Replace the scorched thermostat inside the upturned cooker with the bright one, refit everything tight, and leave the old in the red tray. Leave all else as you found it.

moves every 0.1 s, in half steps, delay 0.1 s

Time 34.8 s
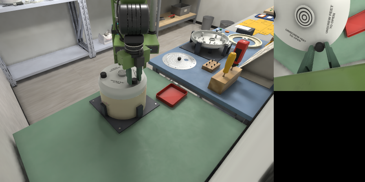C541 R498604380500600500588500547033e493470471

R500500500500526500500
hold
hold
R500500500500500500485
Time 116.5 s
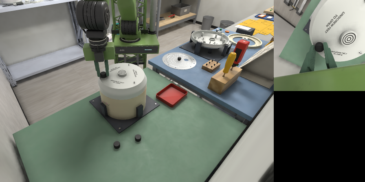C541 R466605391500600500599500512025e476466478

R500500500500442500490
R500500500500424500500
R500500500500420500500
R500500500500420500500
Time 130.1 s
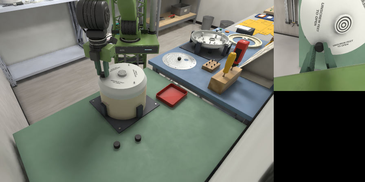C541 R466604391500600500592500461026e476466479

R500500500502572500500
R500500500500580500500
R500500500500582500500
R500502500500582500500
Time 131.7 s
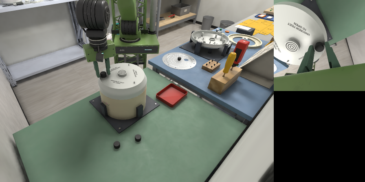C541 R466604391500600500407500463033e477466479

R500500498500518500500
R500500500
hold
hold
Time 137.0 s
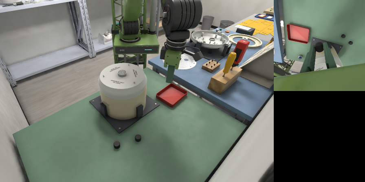C541 R535599375500600500464500407024e512474469

R557556487500574498500
R539576490500576498500
R526596494500576500500
R514608499500576500500
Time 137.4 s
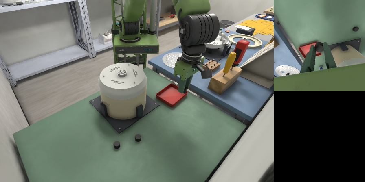C541 R548612372500600500420500440024e521481462

R506614499500574500500
R500608500500562500500
R498598500500546500500
R500576500498526500500
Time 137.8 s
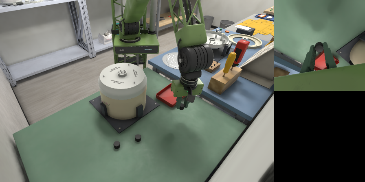C541 R549636372500600501401500489024e525492451

R500556500498510500500
R500536502
R500518500
R500506500
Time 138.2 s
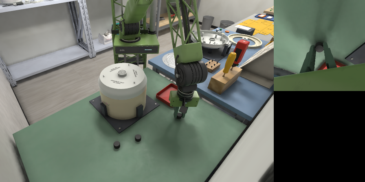C541 R549649372500600500400500502024e527499445

R500502500
hold
hold
R500500500500500500524
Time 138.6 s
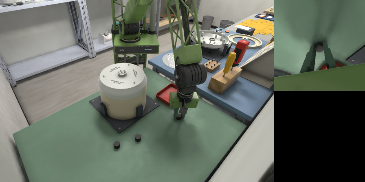C541 R549650372500600500400500501024e527500445

hold
hold
hold
hold
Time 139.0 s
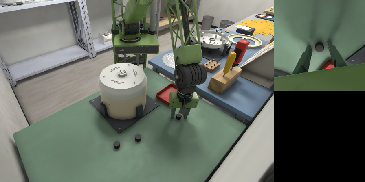C541 R549650372500600500400500501048e527500445

hold
R500468500
R500434500500498500500
R500406500500492500500
R500396500502486500500
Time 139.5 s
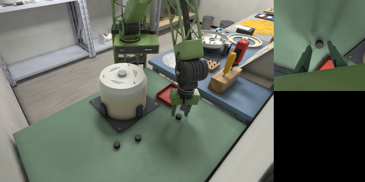C541 R549643372500600499400500501048e526496448

R498386502502480500500
R494380503500476500500
R480386506500474500500
R461394514500472500500
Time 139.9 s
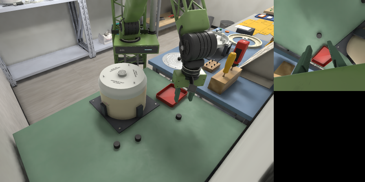C541 R549619372500600500401500487048e522484459

R434418522500470500500
R409442533500470500500
R395470538500474500500
R389488541500476500500
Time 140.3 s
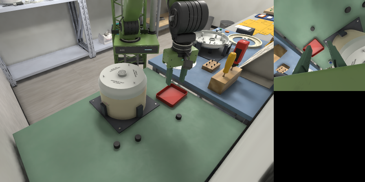C541 R535600377500600500406500465048e512473471

R387498541502476502500
R387500541502478502500
R387500541500478500500
R389502541500478500500
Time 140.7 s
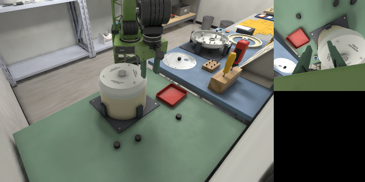C541 R511599386500600500414500449048e499466478

R399502538500480502500
R416508530500482502500
R444520519500488500500
R471530511
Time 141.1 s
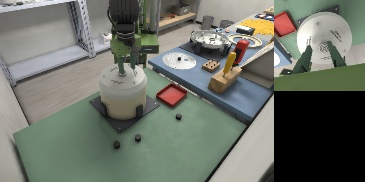C541 R489599394500600499423500436048e488463483

R490526503502498502500
R498512500
R502504500
hold
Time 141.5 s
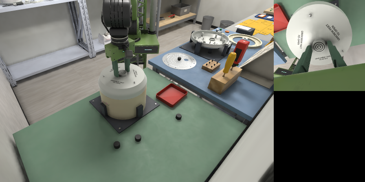C541 R485604395500600500425500434048e486464481

hold
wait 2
R500502500500500500477
hold
hold
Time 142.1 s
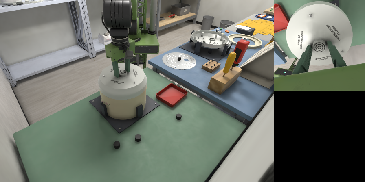C541 R485605395500600500425500434048e487464481

hold
hold
hold
hold
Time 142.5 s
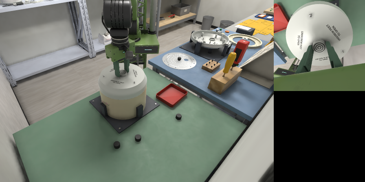C541 R485605395500600500425500434039e487464481

hold
R500476500
R498450498
R489426491
R474420476
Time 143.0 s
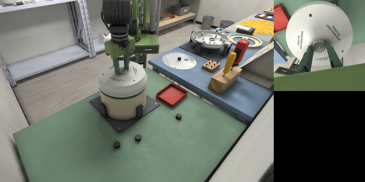C541 R485600395500600500425500434039e487462484

R447442455
R421474433
R410496420
R408498422498502500500
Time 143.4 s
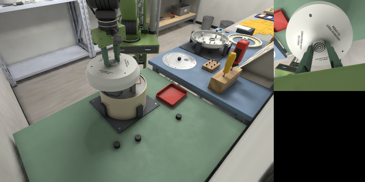C541 R474587386500600501425501434039e481463483

R410498422
R410500422
R410504420
R410508424
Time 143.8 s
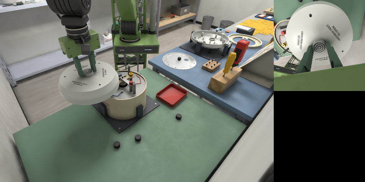C541 R454587368501600500425501434039e471472470

R421536433
R437566446
R463596465
R485612485
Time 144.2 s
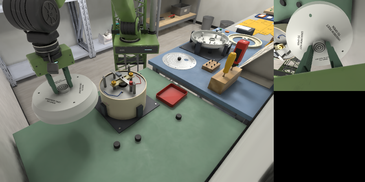C541 R437595354500600500425500434039e461485457

R498618498
R502616502
R502606502
R502590500
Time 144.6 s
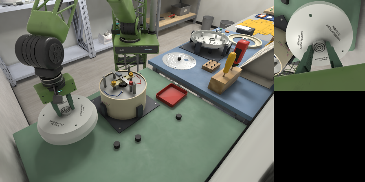C541 R435620352500600500425500434039e458495447

R500568502
R500546500
R500524500
R502512500
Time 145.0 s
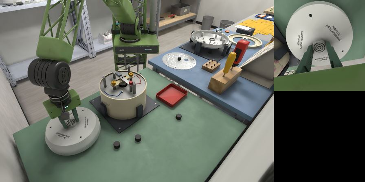C541 R435636352500600500425500434039e457502441

hold
hold
hold
R500502502500500500510
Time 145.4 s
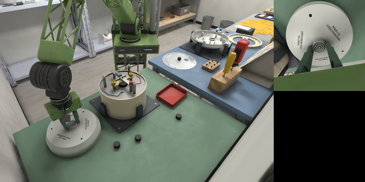C541 R435638352500600500425500434039e457503440

R500502500500500500509
R500500500
hold
hold
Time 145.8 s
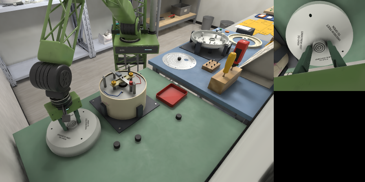C541 R435638352500600500425500434048e457503440

hold
R500472500
R500438500
R500410502
R504398502
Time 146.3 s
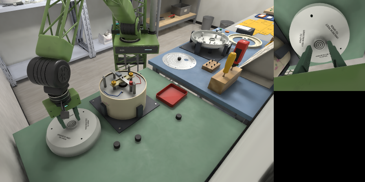C541 R435631352500600500425500434048e457500443

R517394508
R534396517
R557416531
R576440543
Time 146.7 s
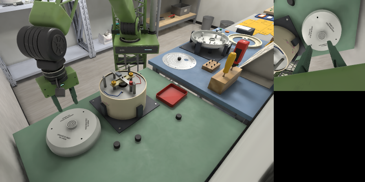C541 R439609354500600500425500434048e461489452

R593466549
R599486553
R602496555
R602498557
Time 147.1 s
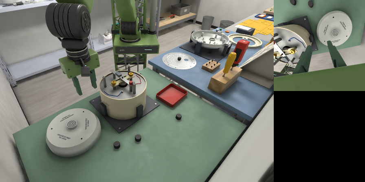C541 R458600364500600500425500434048e473478463

R602500555
R599500553
R589500548
R576500543
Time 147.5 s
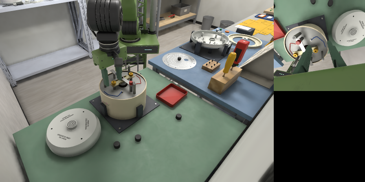C541 R481600376500600500425500434048e484470471

R559502532
R540502522
R521504510
R506506503
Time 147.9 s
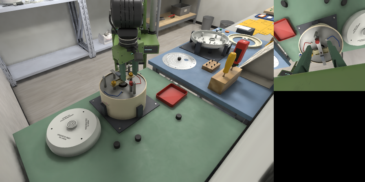C541 R494600384500600500425500434048e491467476

R500506500
hold
hold
hold
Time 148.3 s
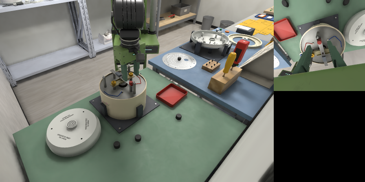C541 R495601384500600500425500434048e491467476

hold
R500518500500500500480
R500536500
R500542498
R500534500
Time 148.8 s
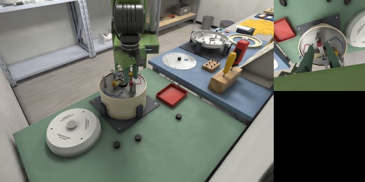C541 R495607384500600500425500434028e492469474

R500522502
R500512500
R500504500
hold
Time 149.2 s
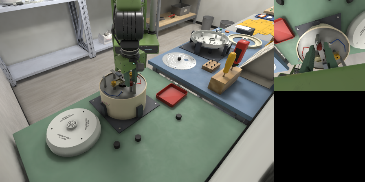C541 R495611384500600500425500434028e492471471

hold
R500500500
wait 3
R500500500500500500472
hold
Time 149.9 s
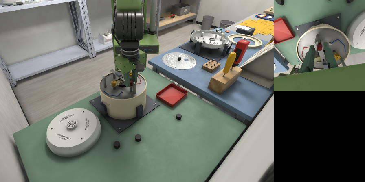C541 R495611384500600500425500434028e492471471

hold
hold
hold
hold
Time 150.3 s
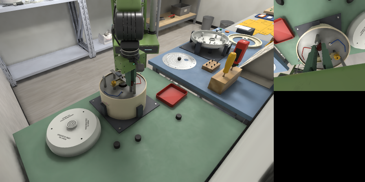C541 R495611384500600500425500434015e492471471

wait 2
R500496500
R500492500
R500488500
R500484500
R500488500
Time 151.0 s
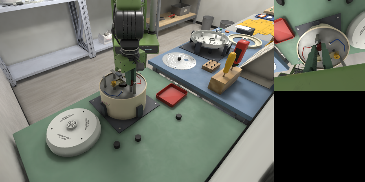C541 R495609384500600500425500434014e492470471

R500488500
hold
hold
hold
